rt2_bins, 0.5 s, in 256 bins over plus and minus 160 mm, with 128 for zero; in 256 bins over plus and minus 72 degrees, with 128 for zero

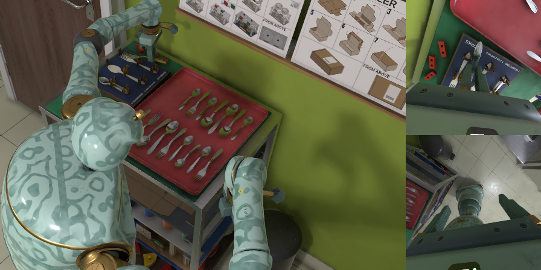R 387 -141 1151, 0 0 -100, 0 -100 0, 110. L 348 721 972, 1 -4 -100, -52 -85 2, 10. Base. Camera 74 -727 2225, 22 62 -75, 96 -26 7

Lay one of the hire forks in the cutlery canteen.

0 128 128 128 128 128 128 0 113 157 118 129 127 105 242 128 128 128
